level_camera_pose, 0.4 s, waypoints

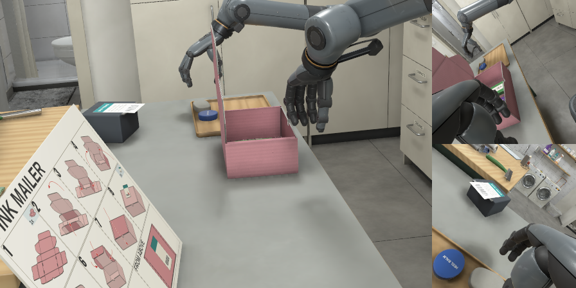R -69 449 1732, -2 100 -2, -100 -2 -9, 60, tips 17 8 124, 27 85 125, 6 85 125, -16 85 121. L 165 405 1189, 0 100 0, 31 0 -95, 31, tips 17 -23 124, 26 -71 124, 6 -71 124, -15 -71 121. Base. Camera 1321, -2 35 94, 100 7 0
R483612683498600498400498491060t500500500i500500500m500500500r500500500 L541601547500600500531500405031t500500500i500500500m500500500r500500500 B500500500

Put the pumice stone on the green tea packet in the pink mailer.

R483627683498600499402498481060
